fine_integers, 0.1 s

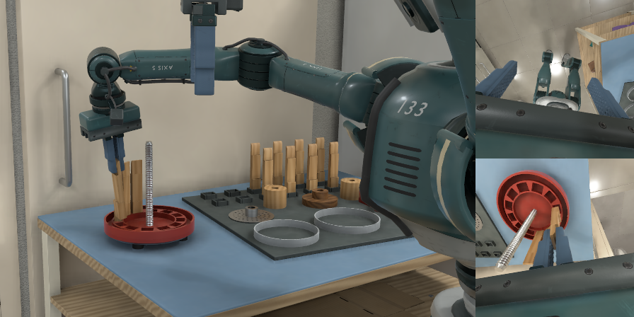R 540 -477 169, -8 -19 -98, 88 44 -16, 6. L 398 126 415, 0 0 -100, 0 -100 0, 110. Base. Camera 439 963 508, -10 -97 -22, -100 10 2
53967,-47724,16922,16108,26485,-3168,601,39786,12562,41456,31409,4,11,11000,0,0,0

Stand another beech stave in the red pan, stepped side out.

54127,-47925,16743,16124,26432,-3236,50,39740,12507,41469,31410,4,7,11000,-10,6,1
